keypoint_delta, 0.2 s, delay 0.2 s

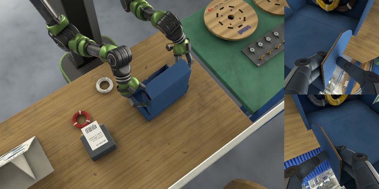R 28 1034 435, 71 65 -27, 64 -42 65, 0, tips 0 -16 143, 12 -1 143, -12 4 142. L 188 1033 567, 14 65 -75, 75 42 51, 0, tips 0 16 143, 12 0 143, -12 -3 143. Base. Camera 1217, 0 91 41, 100 0 0

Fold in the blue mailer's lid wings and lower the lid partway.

R500500500503498502497502497t500514495i500490495m500498499 L500500500497498497503502502t500487495i500511494m500502499 B500500500
